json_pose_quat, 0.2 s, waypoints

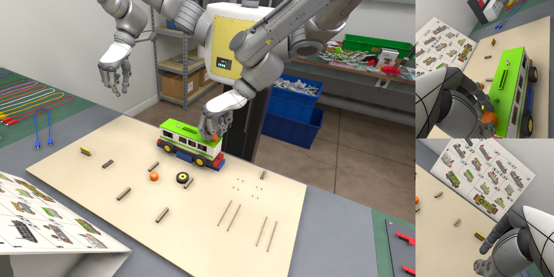R 471 -263 185, 0 0 -100, 100 0 0, 3, tips 16 37 134, 17 65 135, 7 47 80, -11 44 71. L 452 81 130, 1 0 -100, -68 74 0, 15, tips 16 -35 133, 26 -66 135, 6 -65 135, -11 -45 61. Base. Camera 943 293 505, -73 -35 -59, -47 88 6
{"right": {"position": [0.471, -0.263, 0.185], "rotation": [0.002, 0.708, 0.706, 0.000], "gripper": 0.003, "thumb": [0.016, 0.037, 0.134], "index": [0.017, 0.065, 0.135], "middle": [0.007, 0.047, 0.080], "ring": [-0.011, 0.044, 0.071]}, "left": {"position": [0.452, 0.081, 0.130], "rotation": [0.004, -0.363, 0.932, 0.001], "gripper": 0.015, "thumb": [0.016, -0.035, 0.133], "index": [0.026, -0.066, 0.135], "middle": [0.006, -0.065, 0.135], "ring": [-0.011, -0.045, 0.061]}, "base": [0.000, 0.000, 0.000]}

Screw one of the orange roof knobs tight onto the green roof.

{"right": {"thumb": [0.017, 0.037, 0.134]}, "left": {"position": [0.451, 0.081, 0.129], "rotation": [0.002, -0.323, 0.946, 0.002], "gripper": 0.001, "thumb": [0.017, -0.060, 0.123], "index": [0.024, -0.053, 0.130], "middle": [0.006, -0.052, 0.129], "ring": [-0.011, -0.046, 0.060]}}
